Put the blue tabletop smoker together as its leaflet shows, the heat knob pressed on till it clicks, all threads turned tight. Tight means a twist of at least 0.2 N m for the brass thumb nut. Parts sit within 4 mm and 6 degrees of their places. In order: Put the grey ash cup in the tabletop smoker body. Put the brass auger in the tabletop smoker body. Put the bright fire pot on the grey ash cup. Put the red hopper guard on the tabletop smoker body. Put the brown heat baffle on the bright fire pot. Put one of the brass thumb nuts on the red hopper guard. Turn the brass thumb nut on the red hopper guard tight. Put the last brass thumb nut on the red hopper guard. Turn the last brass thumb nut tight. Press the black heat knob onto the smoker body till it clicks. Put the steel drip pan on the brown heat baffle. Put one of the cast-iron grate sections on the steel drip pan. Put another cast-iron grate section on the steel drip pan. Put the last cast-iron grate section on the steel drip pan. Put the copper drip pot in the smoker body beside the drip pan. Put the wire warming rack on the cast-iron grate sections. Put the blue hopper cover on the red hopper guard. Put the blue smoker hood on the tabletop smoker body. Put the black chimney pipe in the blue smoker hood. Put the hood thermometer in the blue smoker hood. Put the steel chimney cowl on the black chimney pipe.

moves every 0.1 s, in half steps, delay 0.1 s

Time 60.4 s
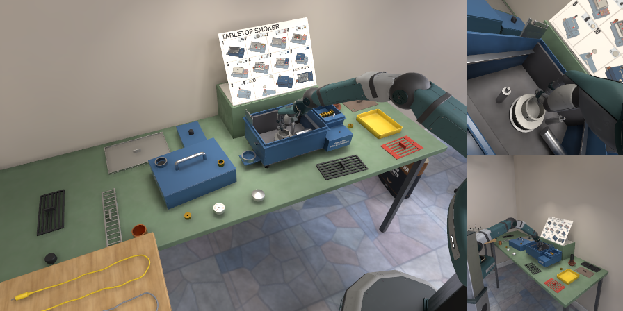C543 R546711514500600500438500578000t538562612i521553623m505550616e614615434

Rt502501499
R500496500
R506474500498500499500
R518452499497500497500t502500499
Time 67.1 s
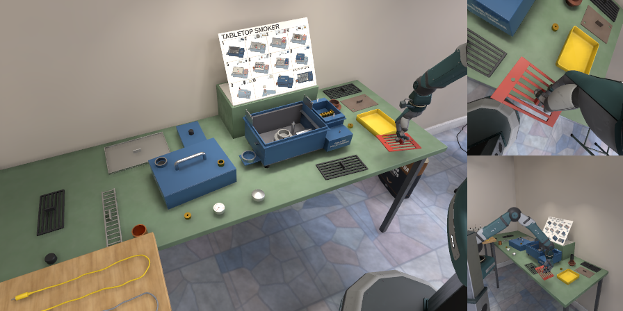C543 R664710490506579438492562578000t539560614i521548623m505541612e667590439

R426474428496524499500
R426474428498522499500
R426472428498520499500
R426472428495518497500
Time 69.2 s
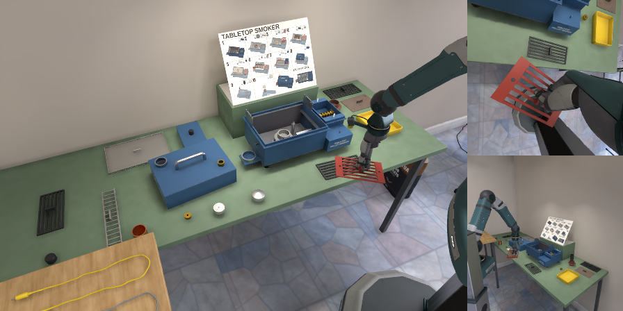C543 R603689432486576437529564571000t539560614i521548623m505541612e642563398

B507500490
B515500479
B523499468
R499500502 B530499457
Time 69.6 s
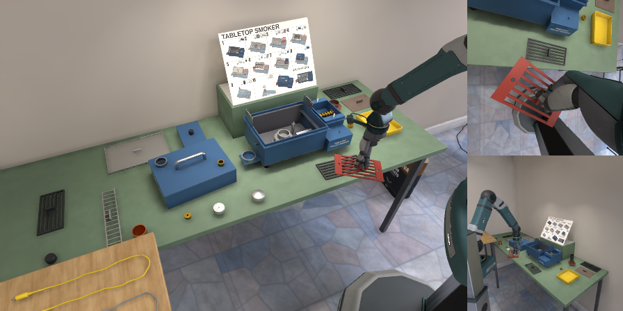C543 R602688435484576437531564570000t539560614i521548623m505541612e640563401

R501500502 B536498449
B542498441
B547497435
B552497429
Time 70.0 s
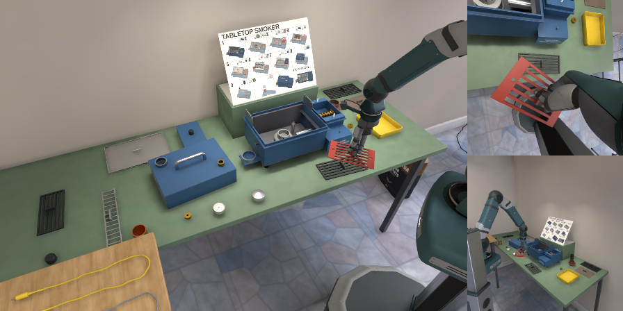C543 R600689453475576440541564565000t539560614i521548623m505541612e633563413

R501500502 B555496425
B556496421
B556496421
B556496422
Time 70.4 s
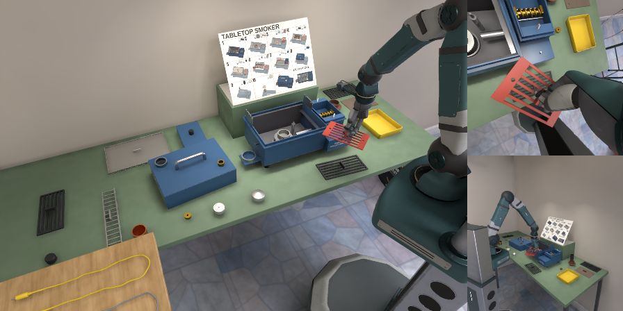C543 R602689480462576447555564554000t539560614i521548623m505541612e625563434

B555496423
B553496427
B549497433
B544497440
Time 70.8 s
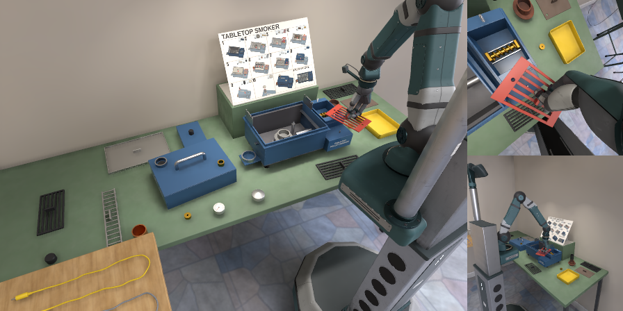C543 R611689507451576457566564540000t539560614i521548623m505541612e622563457

B538498447
B532498456
B526498466
B518499477
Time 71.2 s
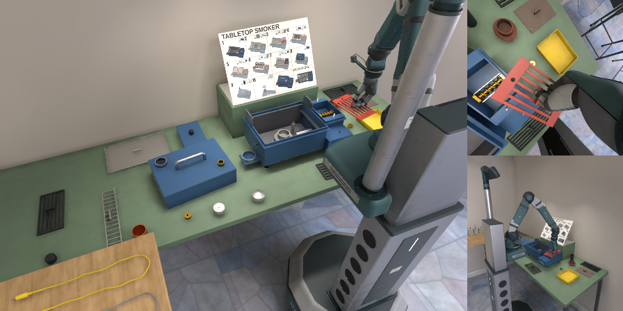C543 R620689525445576466571564528000t539560614i521548623m505541612e623563473

B509499488
R497498497
hold
hold
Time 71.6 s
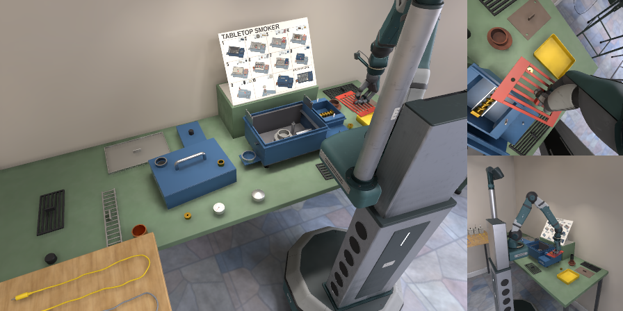C543 R623689529443576468572564525000t539560614i521548623m505541612e624563478

hold
R477492506499504498500 B500500500
R449486511498506499500
R428480517497510497500
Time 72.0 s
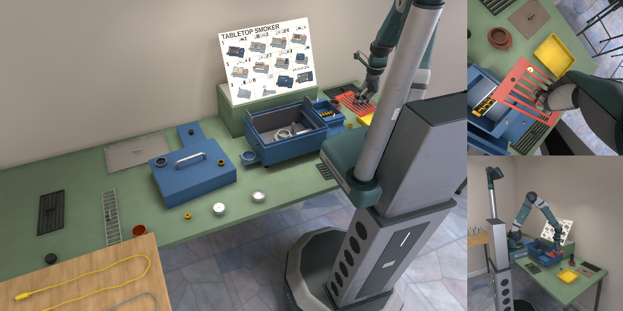C543 R621688530443576469573564524000t539560614i521548623m505541612e623563478

R417478522497512495500
R413482523497512495500
R415492522497512495500
R435514519497512495500
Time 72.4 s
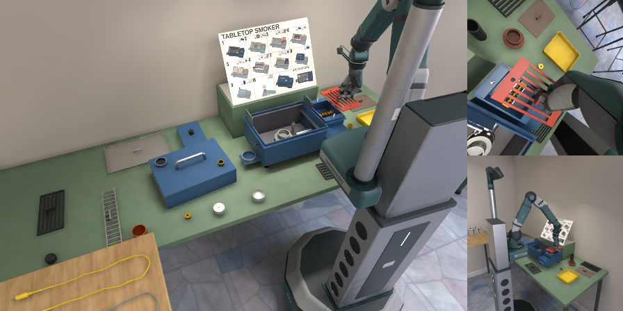C543 R603684534443577472576562517000t539560614i521548623m505541612e616563478

R460534512499508496500
R483536506
R497528503500502500500
R500514500
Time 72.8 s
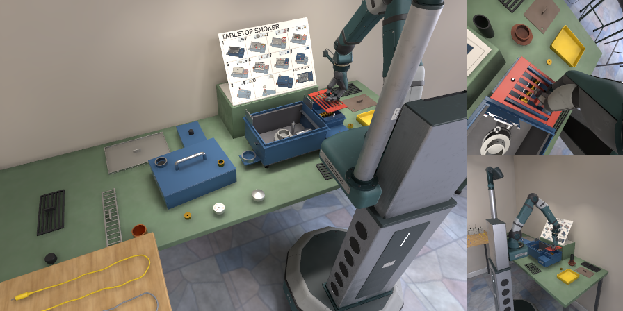C543 R592690536444578474579560511000t539560614i521548623m505541612e610566484

hold
hold
hold
R500512500502500499500
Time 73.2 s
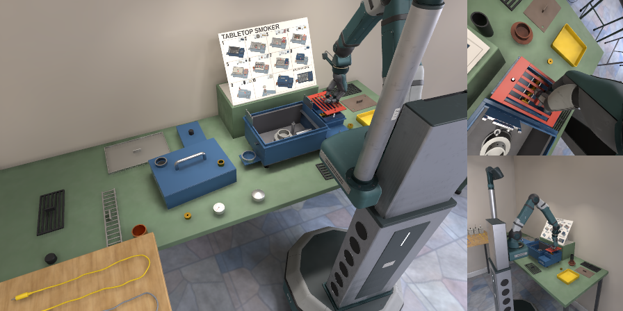C543 R592692536444578474579560511000t539560614i521548623m505541612e610567485

R500524500
R500530500
R500530500
R499524498
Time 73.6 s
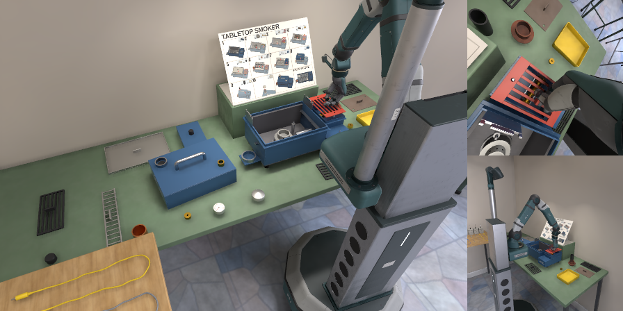C543 R592696536444578474579560511000t539560614i521548623m505541612e610569488

R500516500
R500508500
hold
R499504498500500500500
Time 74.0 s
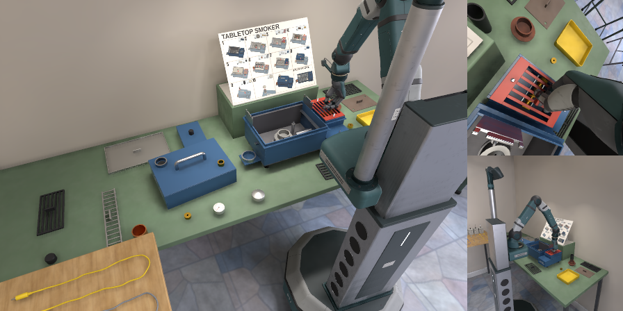C543 R593700536443578475579560511000t539559614i521548623m505541612e609570490

hold
Rt502490505i500502500
Rt511471508i501507501
Rt511469508
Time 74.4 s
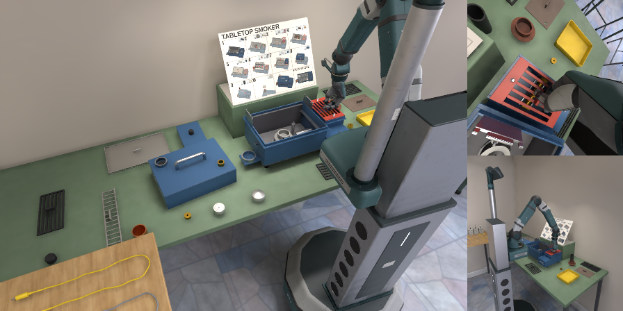C543 R593700536443579475579560511000t539559614i520548623m505541612e609570490

Rt512468504i501507501
Rt512492498i501503499
R501500502t511506495i500499498
Rt507513495i500495497
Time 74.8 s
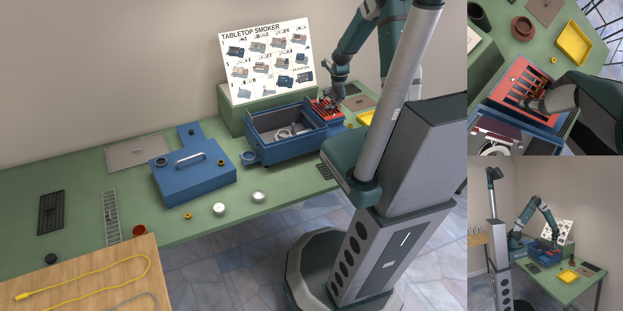C543 R592700536443579475579560511007t554524622i521552622m505541612e609570490

Rt503511497i499491498
Rt500506499i499493499
Ri499493499
Ri499495499
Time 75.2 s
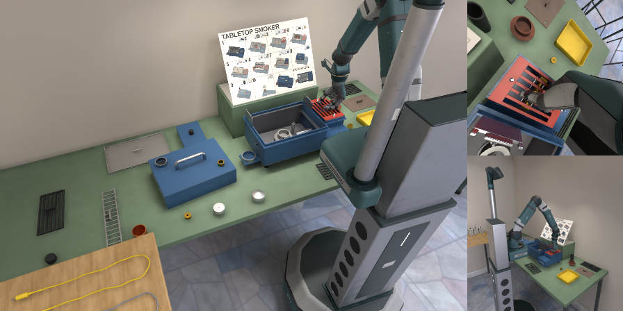C543 R593700536443578475579560511000t561538617i521546621m505541612e609570490

Ri499497500
Ri500501501
Ri500506501
R499500498i502507501
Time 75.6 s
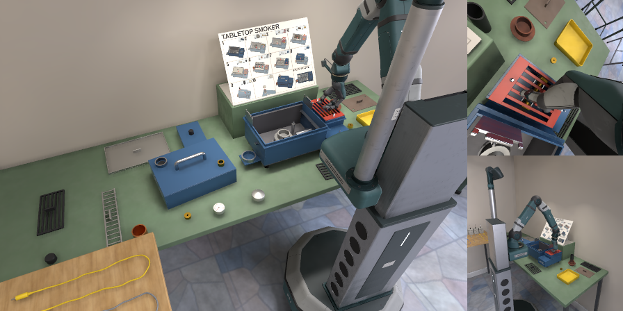C543 R593700536443578475579560511000t560539617i520544621m505541612e609570490

R501496496i502507501
R501476498
R505452503t497501501i500499500
R519440518500502500500i499496499
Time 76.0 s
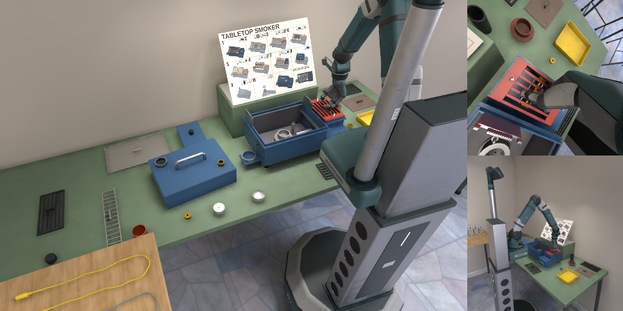C543 R593696536443579475579560511000t560539617i522551622m505541612e610569488

R536444536502504501500t495502501
R555476554502504501500t495502501
R568510563502504501500t495502501
R571530566505502503500
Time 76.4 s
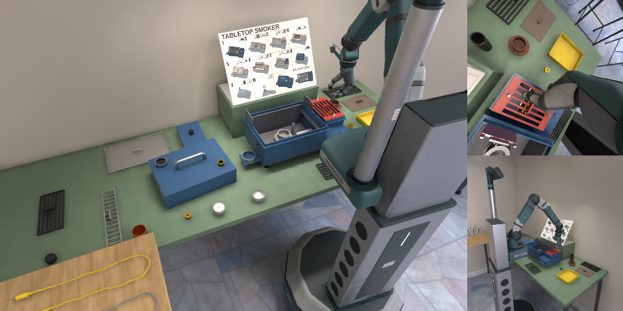C543 R602688545442578478578561510000t555540618i521547621m505541612e614567485

R570536564
R568538563504500501500t499500500
R568538565506500500500t499500500
R568538565506500500500
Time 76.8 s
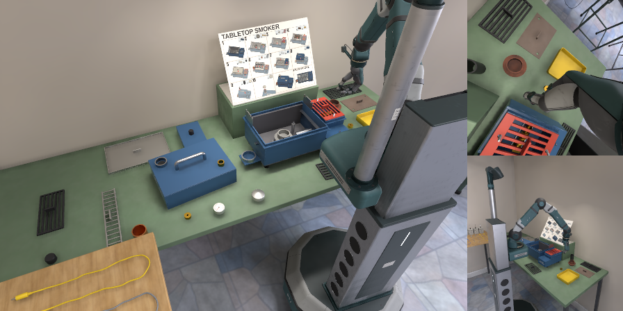C543 R617696559441578480578562511000t552541619i521547621m505541612e621575497

R570538564506498500500
R568540565506496500500
R568540565506496500500
R568538565506496500500
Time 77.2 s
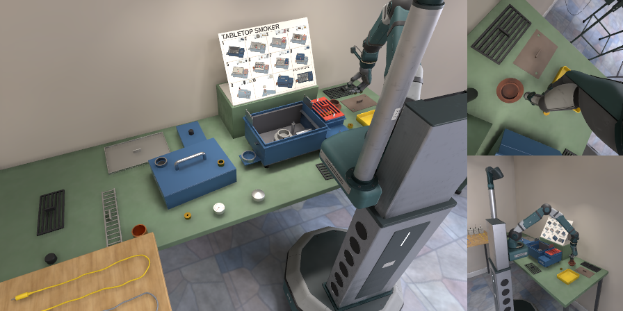C543 R632704573441578481577562515000t552541619i521547621m505541612e629586507

R568538565506494498500
R568542563506494498500
R566546562506494498500
R552552550506494498500
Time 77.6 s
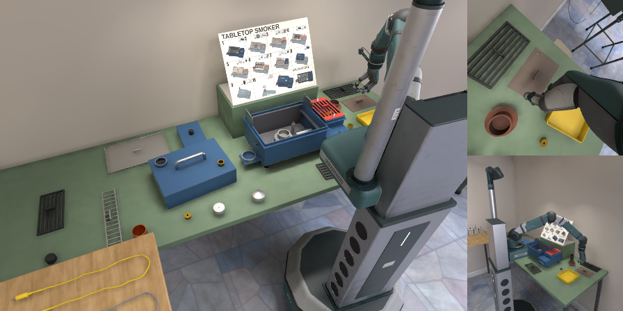C543 R647712587442579481576561520000t552541619i521547621m505541612e637602515

R539556538
R522552521504498499500
R509544510
R501526504
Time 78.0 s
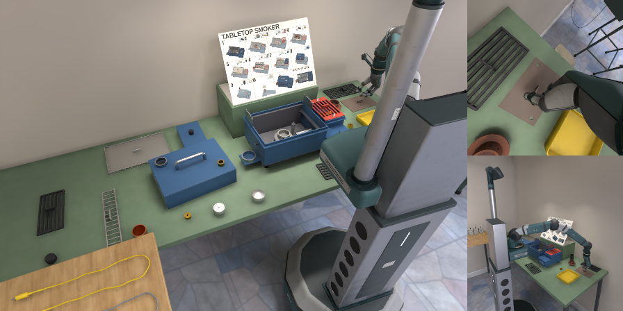C543 R655723594442580481576561524000t552541619i521547621m505541612e642618520

hold
hold
hold
hold
Rt498510496
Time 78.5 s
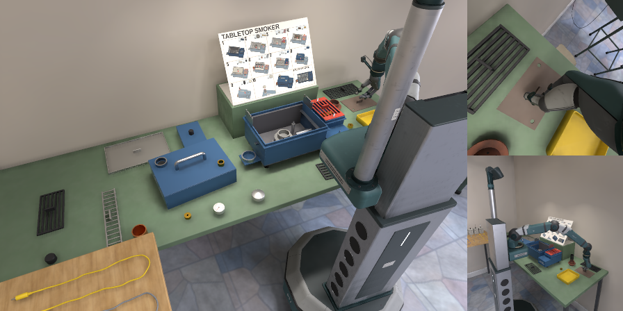C543 R655725595443580482576560524000t552541619i521547621m505541612e642620521

Rt495522490
hold
Rt497513493
hold
